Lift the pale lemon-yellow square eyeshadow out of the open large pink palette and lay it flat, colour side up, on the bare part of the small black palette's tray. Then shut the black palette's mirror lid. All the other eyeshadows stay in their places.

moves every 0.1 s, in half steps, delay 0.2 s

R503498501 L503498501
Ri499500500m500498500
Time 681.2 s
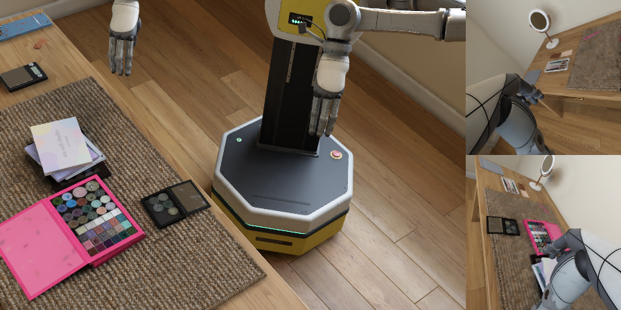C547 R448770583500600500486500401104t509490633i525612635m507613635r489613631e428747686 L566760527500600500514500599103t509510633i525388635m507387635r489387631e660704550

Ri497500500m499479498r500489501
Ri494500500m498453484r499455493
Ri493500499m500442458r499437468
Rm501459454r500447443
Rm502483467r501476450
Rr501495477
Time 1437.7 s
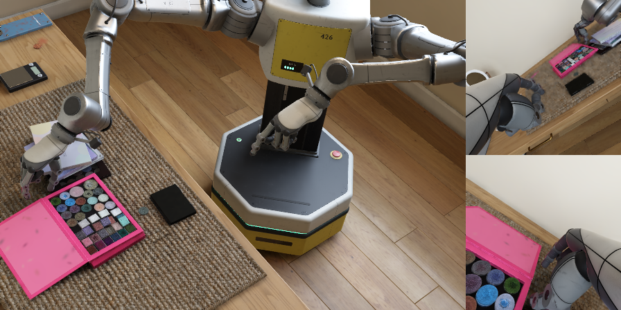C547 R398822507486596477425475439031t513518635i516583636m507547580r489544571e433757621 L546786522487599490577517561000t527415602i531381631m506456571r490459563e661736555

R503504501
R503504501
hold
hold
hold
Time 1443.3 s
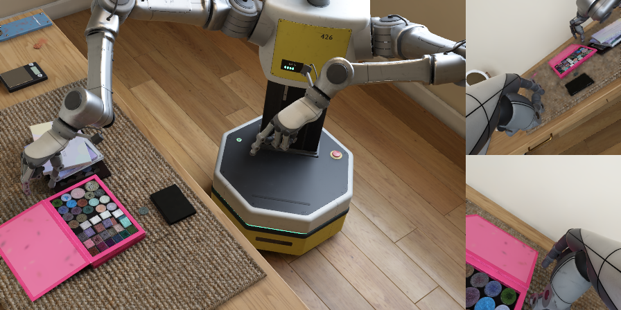C547 R400815505486596477425475439031t513518635i516583636m507547580r489544571e434755620 L545786522487599490577517561000t527415602i531381631m506456571r490459563e661736555

R539482480501498476500t502510500i500490500
R548480476501496471500t502511500i500489500
R555486475500496470500t500505499i500495499
R559492476500498470500t502518495i503482495m500500498r500500498
R561502479500500470500t500501500i500497500m500500501r499500500e516496470
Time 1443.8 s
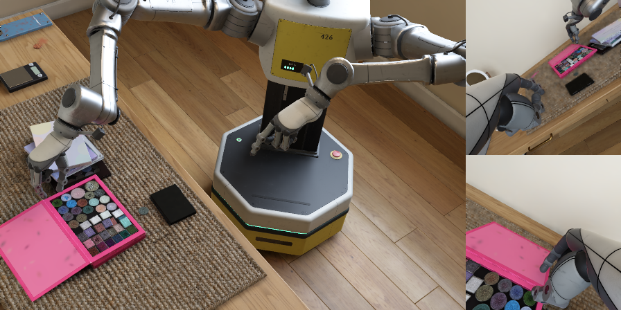C547 R411812499508597478423492437010t515532634i516569636m507547580r489544571e436752616 L546786522487599490577517561000t527415602i531381631m506456571r490459563e661736555

R563506480500500470500t499500500i499500500m500500501r500500501
R560510484500500470500t500512496i501489496m500500499r500500499
R555512486499500470500t500498501i500502501m500500501r500500501
R547514487500502478500t499503499i500498499m500500499r500500499
R537516491501502487500t498492503i498509503m500500501r500500501
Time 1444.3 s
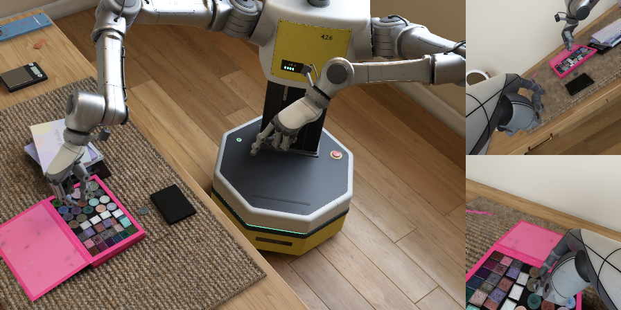C547 R428815493535591477424514436000t518543632i518558633m507547579r489544570e439753611 L546786522487599490577517561000t527415602i531381631m506456571r490459563e661736555

R528514495501500493500
R518514497500500496500i499505502
hold
hold
R502498504
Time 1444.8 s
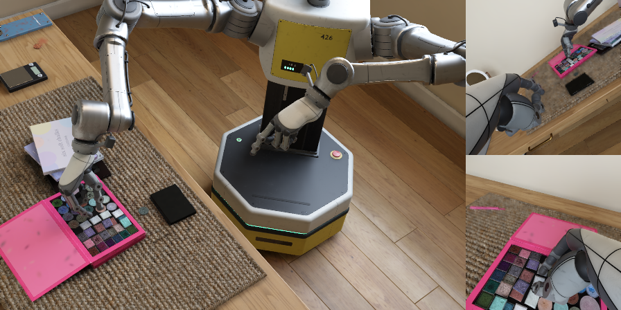C547 R434819491542588478425520437006t516535635i517566636m507547580r489544571e439755608 L546786522487599490577517561000t527415602i531381631m506456571r490459563e661736555

hold
hold
R503496501500508500500
R503496503500520500500
R505496502500530500500e508490492
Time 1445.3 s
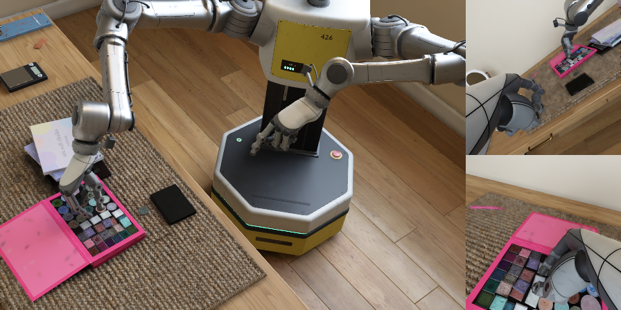C547 R434819492541588477423520439006t516535635i517566636m507547580r489544571e439754608 L545786522487599490577517561000t527415602i531381631m506456571r490459563e661736555

R505496502500534500500
R507498501500536500500
R506500504500538500500
R505498502500538500500
R505496502501538502500
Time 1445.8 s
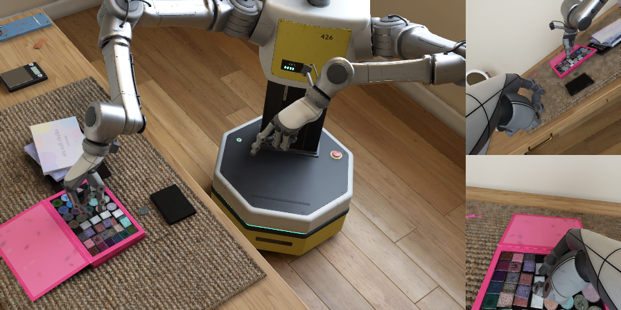C547 R435819491532588465408520466006t516535635i517566636m507547580r489544571e441752607 L546786522487599490577517561000t527415602i531381631m506456571r490459563e661736555

R507498501501538502500e520492475
R505498502500538500500
R505498502500538500500
R505498502500538500500
R504498500501536502500
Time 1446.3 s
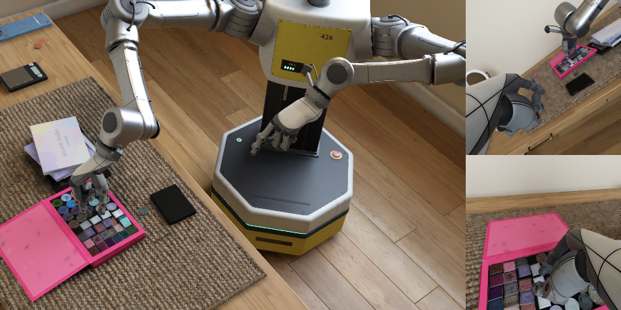C547 R435819491518588456402520500006t516535635i517566636m507547580r489544571e445751602 L546786522487599490577517561000t527415602i531381631m506456571r490459563e661736555

R504498500501536502500
R504498500500538500500e531500459
R504498500500538500500
R504500500503538501500
R504502500502538499500
